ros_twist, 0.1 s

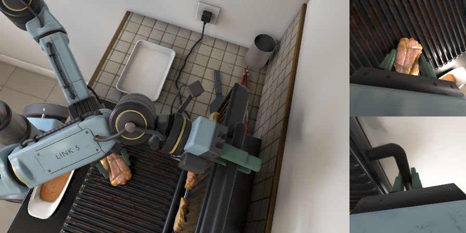R 803 -276 441, 94 -25 -21, 20 -6 98, 18. L 533 -217 86, 30 -43 -85, -81 -59 1, 60. Camera 646 -389 883, 6 40 -92, 100 4 8

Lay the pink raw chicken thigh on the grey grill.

right_twist: {linear: {x: 0.000, y: 0.000, z: 0.000}, angular: {x: 0.00, y: 0.00, z: 0.00}}
right_gripper: {position: 0.001}
left_twist: {linear: {x: 0.005, y: 0.003, z: -0.034}, angular: {x: 0.00, y: 0.00, z: 0.00}}
left_gripper: {position: 0.059}
